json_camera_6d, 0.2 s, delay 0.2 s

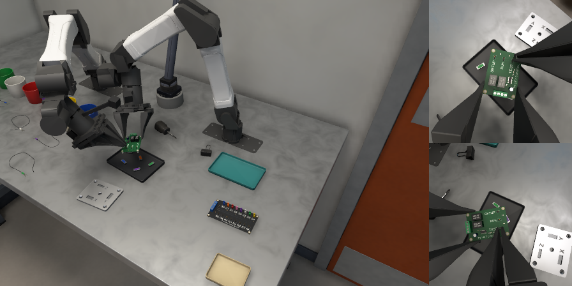R -257 -1 906, 54 64 54, 3 63 -78, 4. L -239 -21 954, 5 99 16, -100 6 0, 49. Camera 1549, 1 -75 -66
{"right": {"position": [-0.257, -0.001, 0.906], "rotation": [0.840, -0.437, -0.323, 0.029, 0.629, -0.777], "gripper": 0.004}, "left": {"position": [-0.239, -0.021, 0.954], "rotation": [0.007, 0.161, -0.987, -0.998, 0.055, 0.002], "gripper": 0.049}}

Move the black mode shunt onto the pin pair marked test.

{"right": {"position": [-0.257, -0.001, 0.908], "rotation": [0.839, -0.440, -0.321, 0.028, 0.622, -0.783], "gripper": 0.000}, "left": {"position": [-0.239, -0.021, 0.955], "rotation": [0.007, 0.164, -0.986, -0.999, 0.054, 0.001], "gripper": 0.039}}
